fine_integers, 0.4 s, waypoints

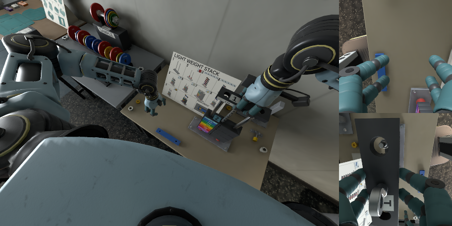R 380 -148 374, 5 -2 -100, -97 24 -5, 43, tips 19 -49 131, 19 10 131, -19 10 131, -19 -49 131. L 362 196 165, 0 -1 -100, 97 -24 0, 58, tips 19 57 131, 19 -17 131, -19 -17 131, -19 58 131. Base. Camera 114 22 716, 42 15 -90, 34 -94 0
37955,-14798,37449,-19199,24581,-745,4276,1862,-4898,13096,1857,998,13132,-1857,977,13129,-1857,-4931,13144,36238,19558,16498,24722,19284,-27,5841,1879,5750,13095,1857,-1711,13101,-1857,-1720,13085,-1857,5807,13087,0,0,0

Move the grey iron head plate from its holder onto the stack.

37843,-14838,36223,-19208,24610,-854,2827,1852,-1328,12613,1857,-3231,9615,-1857,-3246,9618,-1857,350,11902,36154,19581,16530,24721,19282,-19,5817,1879,5730,13100,1857,-1777,13103,-1857,-1769,13112,-1857,5771,13095,-5,-11,4
